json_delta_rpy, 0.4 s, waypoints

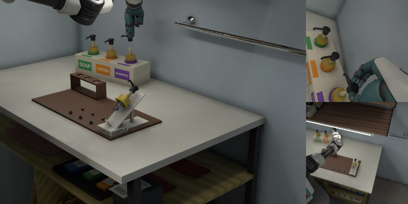R 422 -723 1001, 0 0 -100, 97 -25 0, 17, tips 15 32 124, 24 64 125, 5 63 125, -10 43 56, -22 42 51. Base. Camera -1527 -197 1469, 89 -28 -35, -30 -95 0

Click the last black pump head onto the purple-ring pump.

{"arm": {"position": {"x": -0.9, "y": -0.2, "z": -9.1}, "rotation": {"roll": 0.4, "pitch": 0.0, "yaw": 0.0}, "grip": 0.02, "thumb": {"thumb_x": 1.9, "thumb_y": 16.6, "thumb_z": -5.4}, "index": {"index_x": -0.9, "index_y": -9.2, "index_z": -2.9}, "middle": {"middle_x": 0.6, "middle_y": -8.1, "middle_z": -2.8}, "ring": {"ring_x": -0.1, "ring_y": -0.2, "ring_z": -0.1}, "little": {"little_x": 0.3, "little_y": 0.0, "little_z": -0.1}}, "base": {"forward": 0.2, "left": 0.1, "turn_left": 0.0}}
